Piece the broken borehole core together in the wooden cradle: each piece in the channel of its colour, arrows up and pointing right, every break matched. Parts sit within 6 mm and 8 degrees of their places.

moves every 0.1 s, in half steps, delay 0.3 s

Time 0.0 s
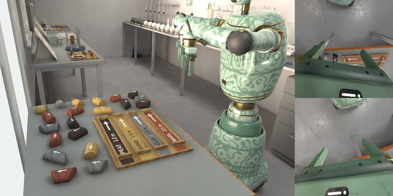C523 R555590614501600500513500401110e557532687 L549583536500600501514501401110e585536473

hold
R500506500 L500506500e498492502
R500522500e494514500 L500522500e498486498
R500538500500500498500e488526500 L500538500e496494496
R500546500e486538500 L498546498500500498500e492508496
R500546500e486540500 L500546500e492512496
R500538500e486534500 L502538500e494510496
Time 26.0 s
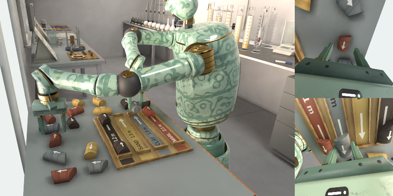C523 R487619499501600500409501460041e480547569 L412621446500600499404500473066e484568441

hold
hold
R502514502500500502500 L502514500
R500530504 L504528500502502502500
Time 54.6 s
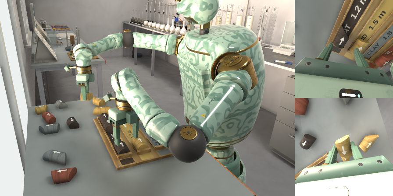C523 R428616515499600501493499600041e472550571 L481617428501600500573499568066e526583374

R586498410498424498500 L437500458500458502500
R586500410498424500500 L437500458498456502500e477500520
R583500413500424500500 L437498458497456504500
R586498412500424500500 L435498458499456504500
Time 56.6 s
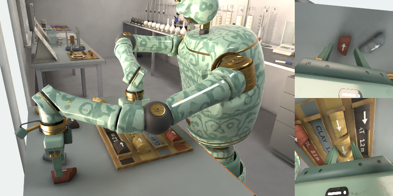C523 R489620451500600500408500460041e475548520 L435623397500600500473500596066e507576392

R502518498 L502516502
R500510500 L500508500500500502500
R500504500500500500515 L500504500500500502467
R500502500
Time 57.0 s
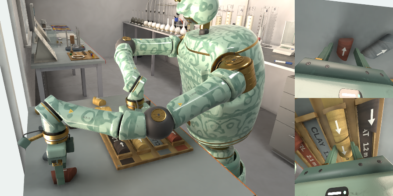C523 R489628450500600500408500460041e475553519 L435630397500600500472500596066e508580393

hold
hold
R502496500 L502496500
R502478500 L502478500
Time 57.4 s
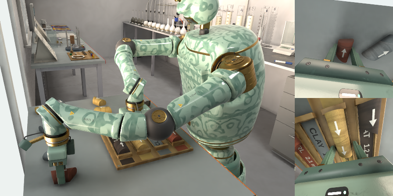C523 R489630450500600500408500460056e475553518 L435631397499600500472500596041e508580393

R502458502 L502458500
R499448506 L505446505500502500500
R496450511500498500510 L510446512500504500500
R486470528500494500500 L525450528500512498500
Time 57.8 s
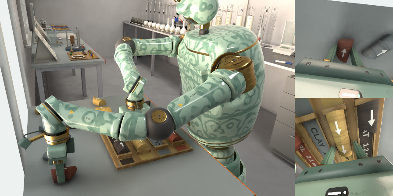C523 R489625450500600500408500460056e475551519 L435627396499600500472500596041e508579392

R474488548500492500500 L542454545500522498500
R459496571500488500500 L563472568500532498500
R449498589500486500500 L580492586500540498500
R445498597500486500500 L587500594502544498500
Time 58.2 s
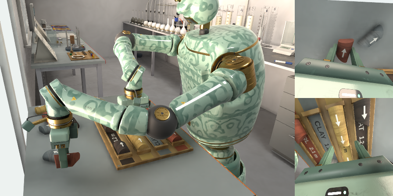C523 R486618456500600500410500457066e473545526 L440616402499600499482500598041e510577387

R445498599502484500500 L589502594503546496500
R445500597502484500500 L589500592501546496500
R445500597502484500500 L587500594501544496500
R445498597502484500500 L587500594501544496500
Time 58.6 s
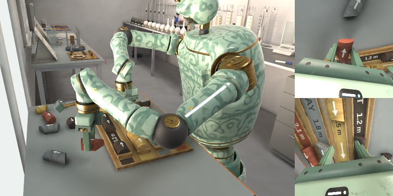C523 R475618474500600499415499448066e470543542 L456615419498600500509501600041e515579382

R445498597502486500500 L587500594502544498500
R445500597502486500500 L585500591502544498500
R444500594500484500500 L587500592500544498500e473506539
R444498594500484500500 L587498594500546498500e467506550
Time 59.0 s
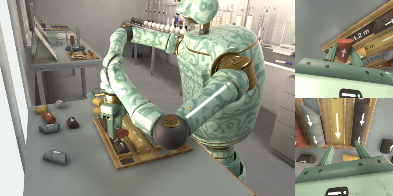C523 R463618495500600500422500438066e471541562 L474615439499600500542501591041e516580382

R445498597502486500500 L585498593500546498500e463504560
R445498597502486500500 L585498593500544498500e459502571
R446500593502486502500 L583500591500542498500
R452510582502486502500 L574504579502538498500
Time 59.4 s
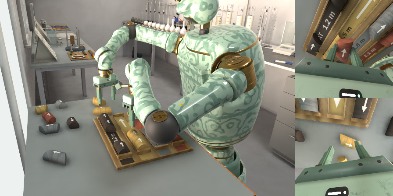C523 R449618519501600499430500428066e478541582 L495615461499600500573501569041e508581393

R462518566502488500500 L560510564502530498500
R475518544502492500500 L544512544500522498500
R484514527 L527510528500514500500
R491508514 L513506515
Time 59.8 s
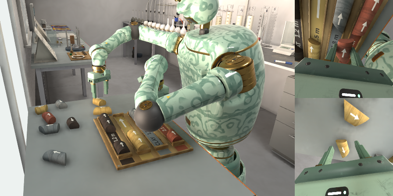C523 R439620536500600500437500422066e481542590 L509616477499600500588501548041e502581406

L505500505502502498500
R502500498500498500500
L502498500500500500500
hold
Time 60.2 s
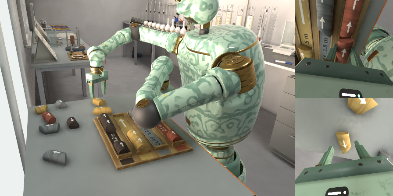C523 R436623541500600500439500421066e482544592 L514618482500600500591500540041e501583414

hold
R498514498 L500516498
R498528498 L502530498e517538497
R498534498 L500534502
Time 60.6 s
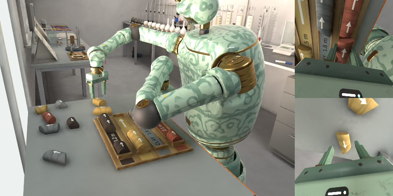C523 R436623541500600500440500420066e482544592 L514618482500600501592500540041e501584414

R500530498 L499532506
R500524500 L499526504
R500518500 L502518502e506510499
R502510500 L502510500e501498496
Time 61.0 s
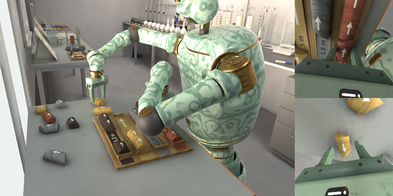C523 R436630541500600500440500420066e481547590 L514626483500600501592500540041e505592414

R502504500500500502467 L500504500500500502515e496494497
Le498496498
hold
hold
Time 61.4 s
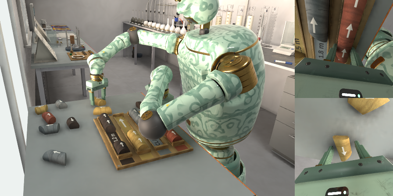C523 R436632541500600500440500420063e480548590 L514628483499600501592500540043e505593413

R502496500 L502496498
R502478500 L502478498
R500456500 L500458500
R502446500 L496450497
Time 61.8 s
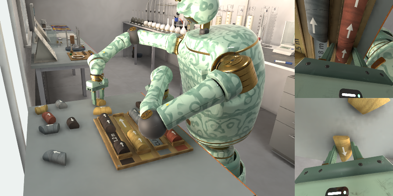C523 R436633541500600500440500420041e481549590 L514628483499600500592501540056e505592413

R502446498 L489452492500498500510
R503448495 L470470479502492500500
R509454488500502498500 L446488464504484501500e514504454
R521470468500506500500 L422496445504478501500e528518436
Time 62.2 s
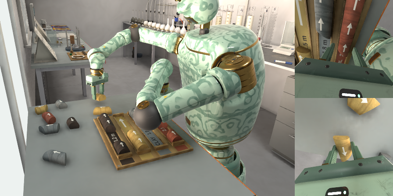C523 R436624541499600500440499420041e482545591 L513620482499600500592501540058e501584413

R534488446500510500500 L402498433505472503500
R549496422500516500500 L393500427505470505500
R561500404500520500500 L391500424505470505500
R567500393500520500500 L391500424505470507500e527518467
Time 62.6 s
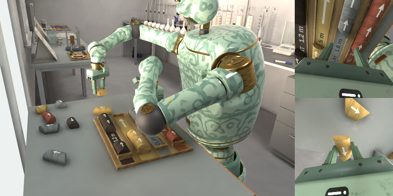C523 R439616536500600500437500422041e482541591 L499617473498600503585500552066e504583404

R567498393498520498500e470494430 L393500427505470507500e520520484
R567498395498520498500 L391500426503470507500e511516494
R567498393498520500500 L389500424502470509500
R567498393498520500500 L389498424502470509500
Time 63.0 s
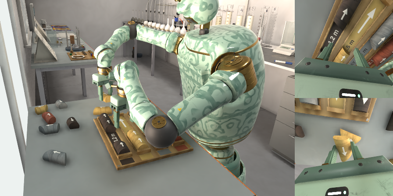C523 R454616512500600501425500433041e476540577 L472617455494600507569499572066e512587392

R567498393500520500500 L389498426502470509500
R565498393500520500500 L391498426502470509500
R565500395498520500500 L393500427502470511500
R558504410498518500500 L405506435502474511500
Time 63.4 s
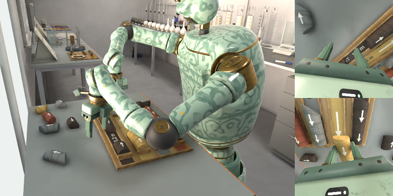C523 R466616491500600500417500444041e471540563 L451617440489599508553499585066e511588393

R546510428498514500500 L425512450500480508500
R531512449498510500500 L446516464499486506500
R519510467498506500500 L466516479499492506500
R511506484 L481510492499496504500
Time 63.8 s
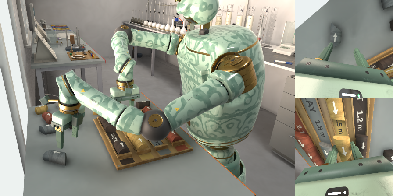C523 R480617470500600501410500456041e470542541 L430618424483598508535499594066e506585400

hold
hold
hold
hold
